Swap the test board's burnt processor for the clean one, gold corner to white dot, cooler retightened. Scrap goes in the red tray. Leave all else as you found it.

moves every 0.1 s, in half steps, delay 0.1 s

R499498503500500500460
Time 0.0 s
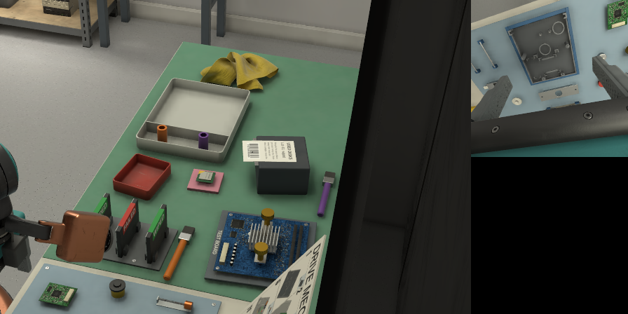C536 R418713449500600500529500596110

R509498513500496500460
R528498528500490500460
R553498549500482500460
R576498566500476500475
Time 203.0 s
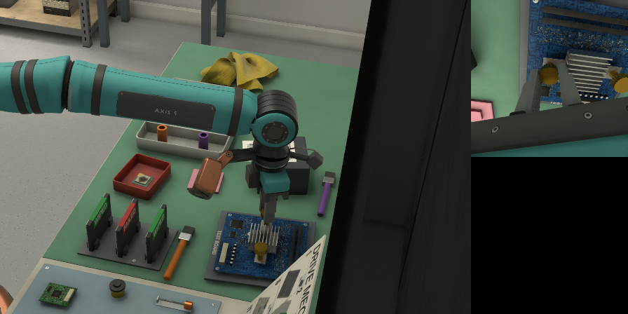C536 R522747537500600500521500402024

hold
hold
R497496499500500500510
hold
R497496499500492500500
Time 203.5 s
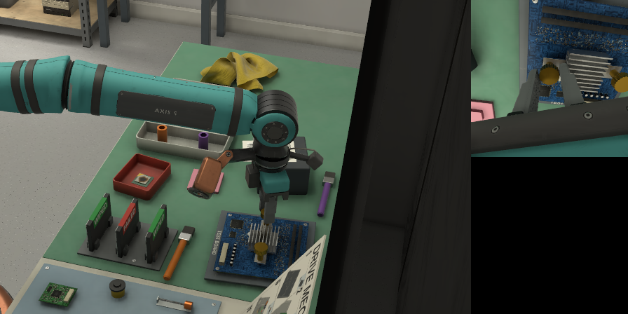C536 R522747537500600500521500402034

R499498498500454500500
R499498498500408500500
R499498498500372500500
R497496499500354500500
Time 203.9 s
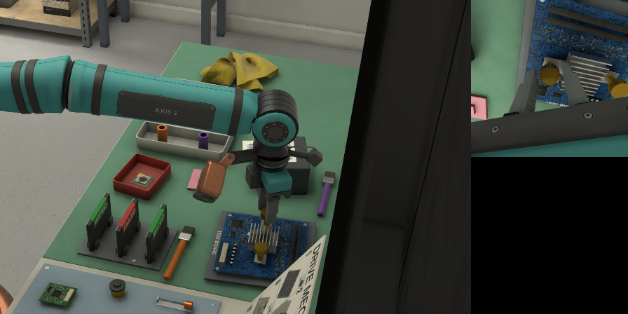C536 R522747537500600500538500407034

R497496499499350498500
R497496499499348498500
R497496499501346497500
R497496499502346499500
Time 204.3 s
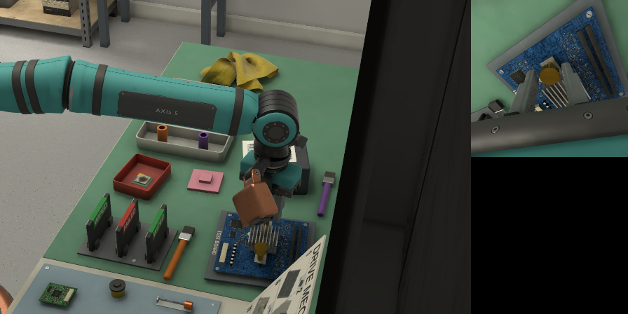C536 R522747537500600500596500471034

R497498499500346500500
R497498499500346500500
R497498499499346498500
R497496499502346499500
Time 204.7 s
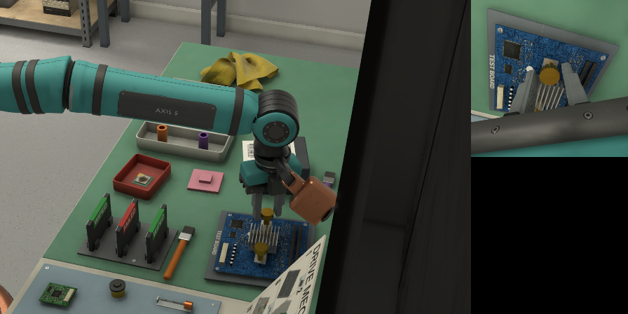C536 R522747537499600500586501551034

R497496499502348499500
R497496499502348499500
R499498498502346499500
R499496498502346499500
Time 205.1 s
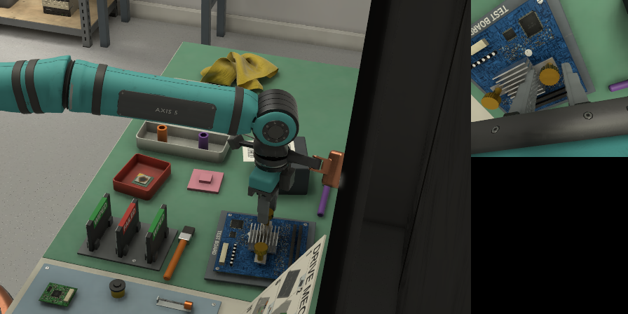C536 R522747537500600500521501598034

R499496498502346499500
R497496499502346499500
R497496499500346500500
R497498499500346500500
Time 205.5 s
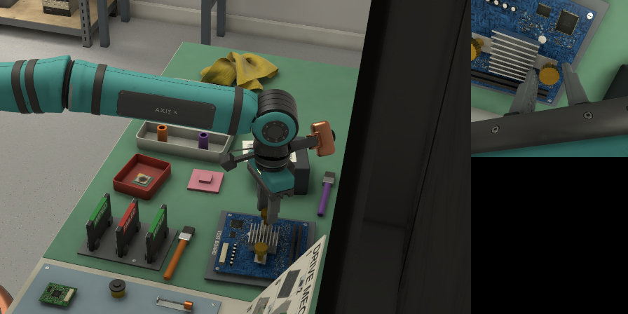C536 R523747537500600500442500581034

R497498499500348500500
R497498499501348502500
R496496497501348502500
R497496499501354502500
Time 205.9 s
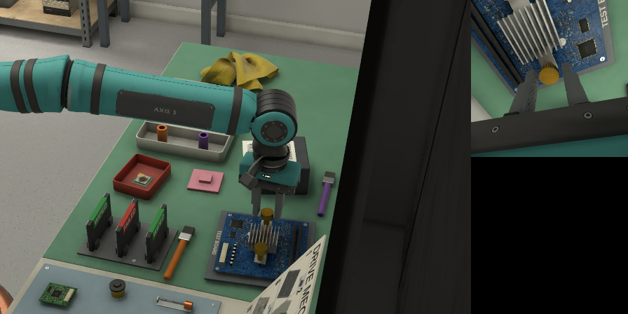C536 R522747537500600500401501512034

R499498498500392500500
R499498498500436500500
hold
R497496499500492500467
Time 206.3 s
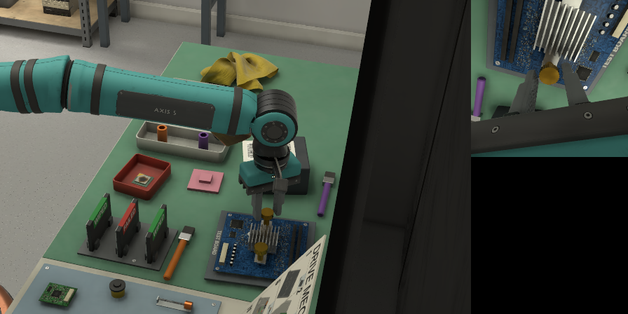C536 R523747537500600500409500459034

R497496499
hold
hold
R497496499500508500500
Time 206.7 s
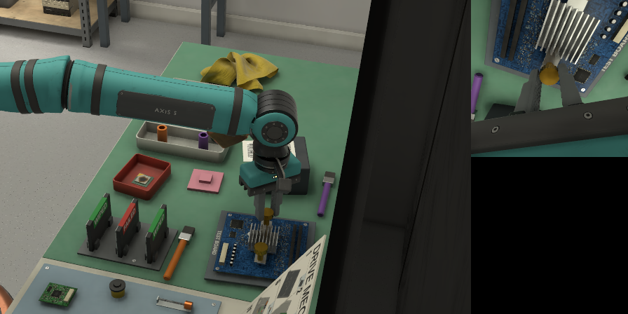C536 R523747537500600500410500456024

R497496499500546500500
R497496499500592500500
R497496499500628500500
R497496499500646500500
